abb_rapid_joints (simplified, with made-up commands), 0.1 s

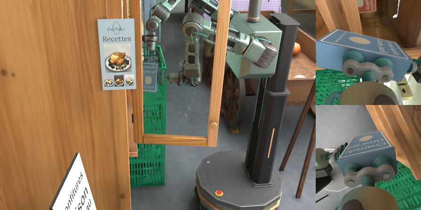R joints 127 10 51 89 35 -34 105, 583 -9 1077, 8 33 -94, 97 -25 -1, 0. L joints 116 -9 20 124 -16 98 -142, 539 37 1010, 97 -26 -1, -9 -36 93, 40. Torso joints 702. Camera 716 1783 1827, -9 -87 -49, -100 9 1
T_ROB_R: MoveAbsJ [126.8,10.0,51.4,88.9,35.0,-34.1,105.3], v10, fine, tool0;
T_ROB_R: g_MoveTo 0.0;
T_ROB_L: MoveAbsJ [116.0,-8.9,20.5,124.4,-16.0,98.2,-141.9], v10, fine, tool0;
T_ROB_L: g_MoveTo 40.0;
Set_torso [701.7];

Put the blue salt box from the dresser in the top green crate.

T_ROB_R: MoveAbsJ [130.8,13.7,49.8,92.9,36.5,-33.9,103.9], v200, fine, tool0;
T_ROB_L: MoveAbsJ [116.8,-5.9,18.6,128.3,-16.5,96.0,-139.5], v200, fine, tool0;
